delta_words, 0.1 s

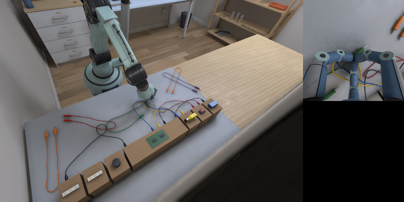R 28 622 515, 28 93 23, 92 -19 -35, 4, tips 0 -10 133, 10 6 130, -7 6 133. Base. Camera 636, 5 78 63, 100 -6 0

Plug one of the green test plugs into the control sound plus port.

R up 17 close 4t500502498i501500501m504496496 B500500500
